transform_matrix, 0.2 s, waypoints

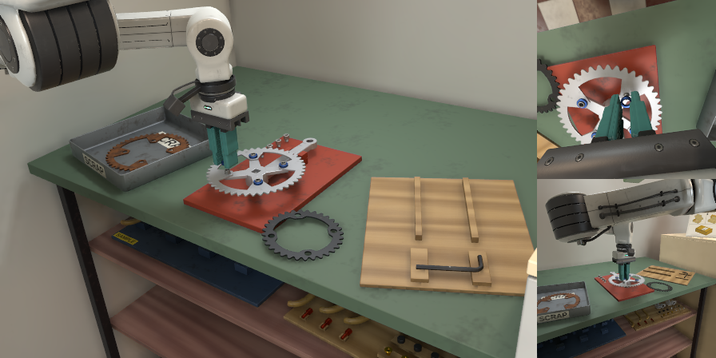R 621 176 84, 0 0 -100, -25 97 0, 16. Base. Camera 131 -680 575, 49 72 -48, 80 -60 -9
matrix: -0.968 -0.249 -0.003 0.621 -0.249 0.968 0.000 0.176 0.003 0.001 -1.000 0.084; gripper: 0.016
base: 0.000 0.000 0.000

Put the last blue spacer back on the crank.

matrix: -0.968 -0.249 0.000 0.621 -0.249 0.968 0.000 0.176 0.000 0.000 -1.000 0.074; gripper: 0.000
